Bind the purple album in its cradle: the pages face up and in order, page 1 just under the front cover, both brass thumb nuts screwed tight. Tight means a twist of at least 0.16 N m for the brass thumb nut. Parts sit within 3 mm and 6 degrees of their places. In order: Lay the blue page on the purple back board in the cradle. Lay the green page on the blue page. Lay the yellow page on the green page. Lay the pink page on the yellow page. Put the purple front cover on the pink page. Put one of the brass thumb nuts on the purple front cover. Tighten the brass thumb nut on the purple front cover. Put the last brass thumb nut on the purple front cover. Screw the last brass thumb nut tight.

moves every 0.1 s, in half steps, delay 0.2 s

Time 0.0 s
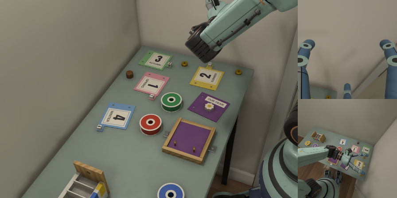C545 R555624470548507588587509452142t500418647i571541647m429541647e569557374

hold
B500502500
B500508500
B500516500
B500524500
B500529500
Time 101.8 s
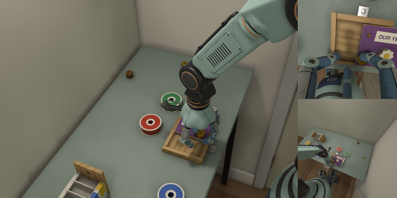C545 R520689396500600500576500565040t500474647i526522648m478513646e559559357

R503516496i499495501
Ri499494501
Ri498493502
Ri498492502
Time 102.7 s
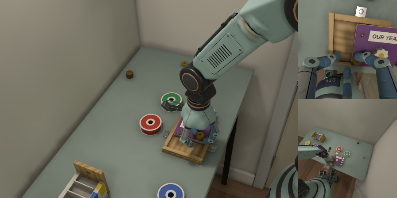C545 R520689396500600501576499565033t500474647i520511646m478513646e559559357

R502508495i503499503
R501506493i503500503
R498506488i504501503
R493506483i503502502
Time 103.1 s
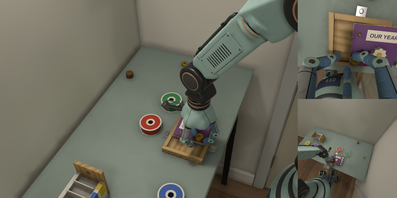C545 R520689396500600501576499565033t500474647i521509646m478513646e559559357

R491506480i504504502
R490506478i505505502
R490508478i504504502
R490506478i504504502
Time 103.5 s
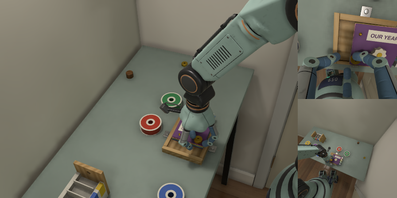C545 R519689393501600500576499565033t500474647i521510647m478513646e560559356

R493506479
R492508482
R493508483i503502501
R494508485
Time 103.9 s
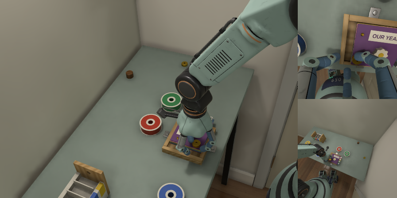C545 R517689389501600500576499565035t500474647i522513647m478513646e560559355

R496508489
R498506492
Ri502499501
hold
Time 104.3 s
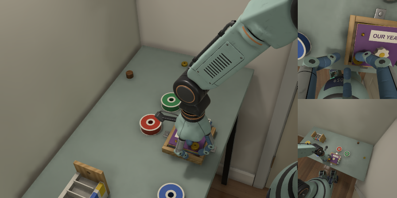C545 R516689386501600500576499565037t500474647i523515647m478513646e560559354

Ri501497501
hold
Ri501497501
R497506495i501497501
R496506493
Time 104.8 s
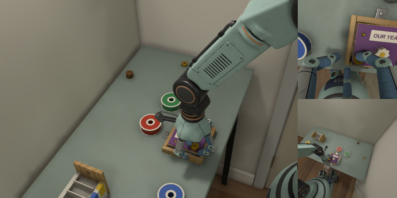C545 R516689386501600500576499565036t500474647i523514647m478513646e560559354

R498506492
R498506492i501498501
R498506492
R496506493
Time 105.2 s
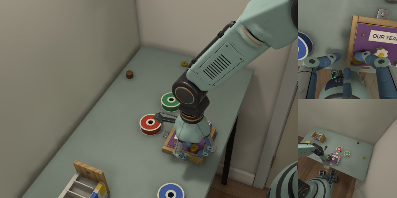C545 R515689385501600500576499565036t500474647i523514647m478513646e560559354

R497504495
R500500496i499494500
R501494497
R499486498i498497499
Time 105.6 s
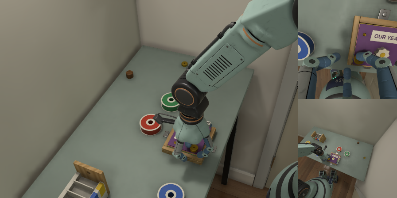C545 R515689384501600500576499565037t500474647i524516648m478513646e560559354

R500488500i499501499
R500496500i499502499
hold
hold
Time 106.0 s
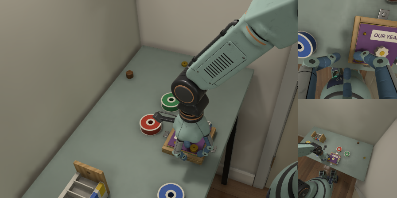C545 R515687384501600499576500564035t500474647i522511647m478513646e562558353

R504500511500486500500t500501500i499500500
R509498520500470500500t500505498i494497498m505497498
R511500528500464500500t500501500i499500500m501500500
R512502530500464500500t500505499i494497498m506497498
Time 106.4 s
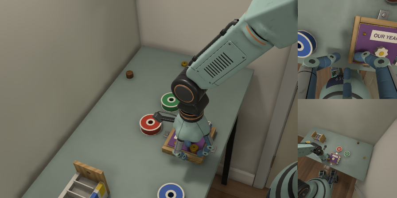C545 R515687385501600499574500568035t500475647i522512646m478513646e562558354

R511506524500464500500t500499501i502501501m499501501
R506510515500466500500
R503516505500470500500
R501520502500474500500
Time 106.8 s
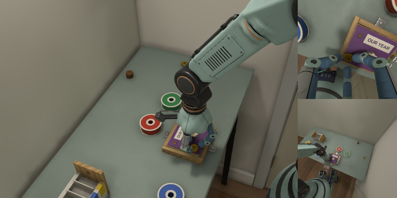C545 R518688391501600499550501587027t500478646i519511646m481511646e560559355

R500514500
R500506500500496500500
hold
hold
